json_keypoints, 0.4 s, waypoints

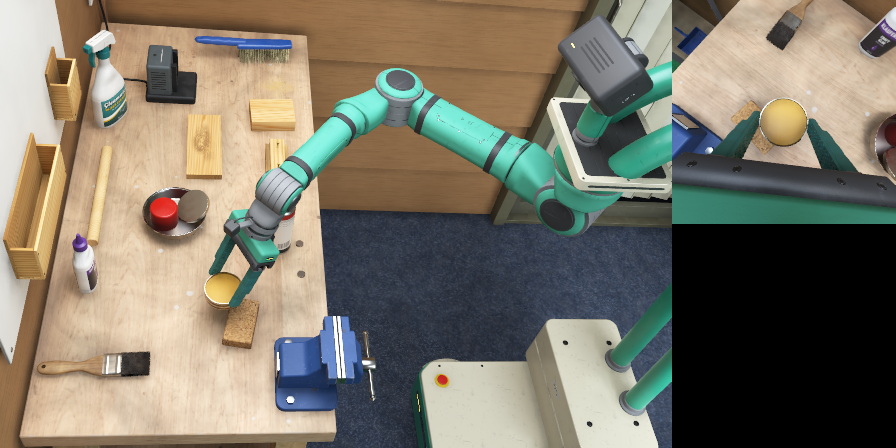R 756 52 983, 35 19 -92, 48 -88 0, 81. Camera 764 946 2319, -15 -62 -77, -99 7 13
{"arm": {"points": [714.3, 28.6, 1092.8, 732.4, 95.9, 982.8, 780.6, 7.2, 982.8]}}

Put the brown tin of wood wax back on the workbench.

{"arm": {"points": [826.9, 51.7, 1076.9, 847.1, 115.2, 967.2, 892.1, 35.9, 967.4]}}
